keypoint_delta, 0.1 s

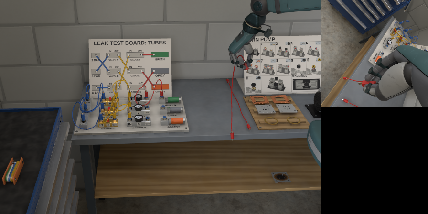R 316 608 1313, 39 91 15, -92 38 10, 5, tips 16 35 124, 24 54 125, 7 57 126. Base. Camera 1797, 0 52 86, 100 0 0

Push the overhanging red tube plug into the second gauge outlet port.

R489501476493502507502498504t499512496i499496499m499491496 B500500500
